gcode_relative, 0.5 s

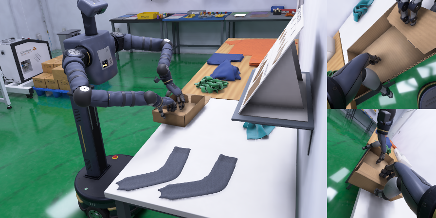R 526 -97 868, 6 30 -95, 16 94 31, 44, tips 15 18 124, 21 75 125, 4 80 128, -13 76 121, -27 78 109. L 487 92 829, -21 2 -98, -97 11 22, 96, tips 15 13 123, 21 -106 124, 4 -106 125, -12 -107 121, -28 -105 102. Base. Camera 1114 -1431 1575, -37 82 -42, 92 38 -8

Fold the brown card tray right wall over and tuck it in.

T1 G91 G1 X-0.2 Y-5.6 Z6.9 A12.6 B-2.2 C-2.0 S40.6
T1 M100 (middle) -0.1 -2.7 -2.0
T2 M100 (thumb) 0.9 -0.6 -0.4
